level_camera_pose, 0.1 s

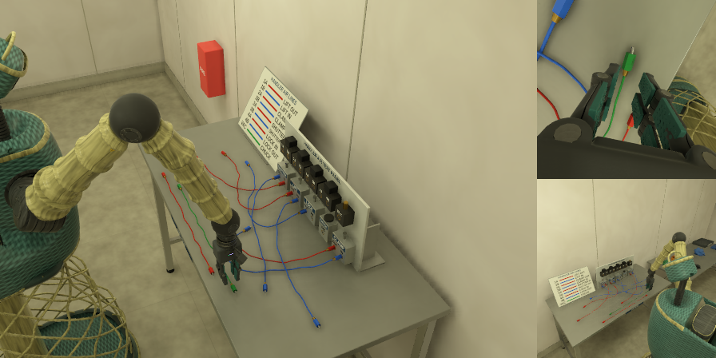R -128 1315 1189, 0 100 0, -91 0 -42, 29. Base. Camera 1368, 0 61 79, 100 0 0
R468829547500600500409500458029 B500500500

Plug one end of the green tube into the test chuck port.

R468830547500600500410500457029
